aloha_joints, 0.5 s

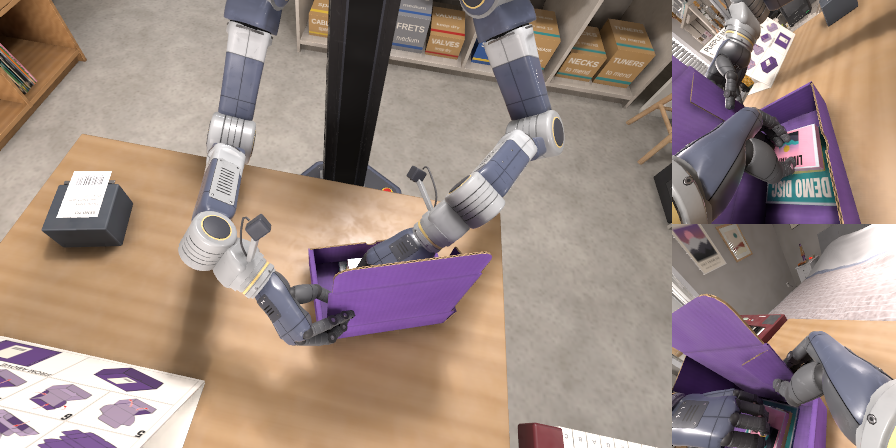R joints 22 41 -25 67 74 -65 11, 622 -70 909, -11 88 -46, 99 13 0, 2, tips 15 31 123, 21 47 124, 4 48 124, -12 49 120, -27 50 109. L joints 29 49 -68 84 65 -61 -27, 522 -4 824, 7 -12 -99, -41 90 -14, 25, tips 15 -27 123, 21 -67 125, 4 -67 125, -13 -68 122, -27 -70 109. Torso joints 517. Base. Camera 786 -120 1475, -50 6 -86, 3 100 5
[0.505, 0.862, -1.187, 1.460, 1.126, -1.060, -0.469, 0.26, 0.015, -0.027, 0.123, 0.021, -0.067, 0.125, 0.004, -0.067, 0.125, -0.013, -0.068, 0.122, -0.027, -0.070, 0.109, 0.385, 0.718, -0.442, 1.162, 1.295, -1.134, 0.193, 0.02, 0.015, 0.031, 0.123, 0.021, 0.047, 0.124, 0.004, 0.048, 0.124, -0.012, 0.049, 0.120, -0.027, 0.050, 0.109, 0.517, 0.000, 0.000, 0.000]

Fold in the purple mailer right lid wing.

[0.521, 0.841, -1.190, 1.427, 1.143, -1.049, -0.524, 0.45, 0.016, -0.009, 0.126, 0.021, -0.067, 0.125, 0.004, -0.067, 0.125, -0.013, -0.068, 0.122, -0.027, -0.069, 0.109, 0.383, 0.722, -0.444, 1.160, 1.291, -1.133, 0.199, 0.00, 0.018, 0.061, 0.111, 0.018, 0.027, 0.114, 0.005, 0.039, 0.119, -0.012, 0.045, 0.118, -0.027, 0.050, 0.109, 0.516, 0.000, 0.000, 0.000]
